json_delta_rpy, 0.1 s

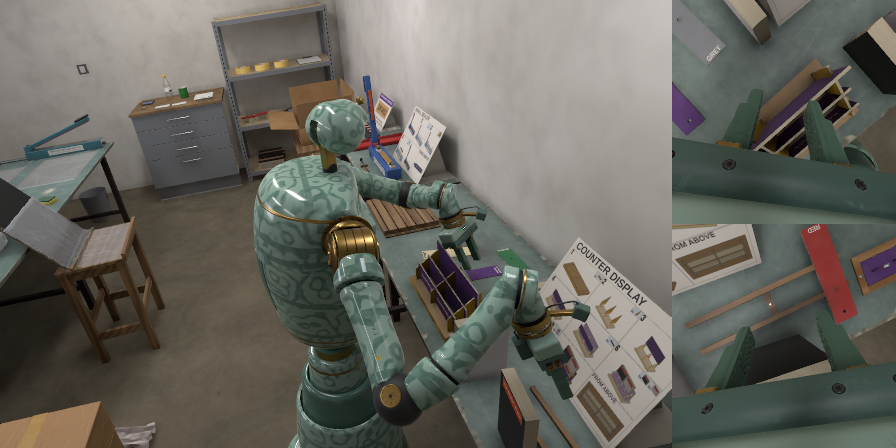R 381 -526 203, 30 -26 -92, -21 -96 21, 60. L 419 -57 167, 29 -27 -92, -80 -59 -8, 41. Base. Camera -50 -1082 933, 9 87 -48, 98 -17 -13

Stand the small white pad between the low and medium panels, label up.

{"left": {"position": {"x": 14.2, "y": -5.8, "z": -2.3}, "rotation": {"roll": -1.5, "pitch": 1.0, "yaw": 5.8}}}
